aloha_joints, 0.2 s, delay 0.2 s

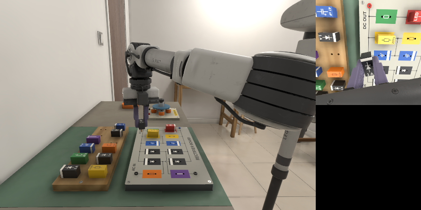R joints -42 102 81 102 77 96 15, 727 -84 91, 0 0 -100, -97 -24 0, 19. Torso joints 529. Base. Camera 690 415 307, -4 -96 -29, -100 3 1
[-0.739, 1.773, 1.415, 1.774, 1.344, 1.681, 0.270, 0.17, 0.529, 0.000, 0.000, 0.000]

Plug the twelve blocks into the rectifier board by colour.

[-0.978, 1.847, 1.397, 2.054, 1.244, 1.593, -0.626, 0.00, 0.529, 0.000, 0.000, 0.000]
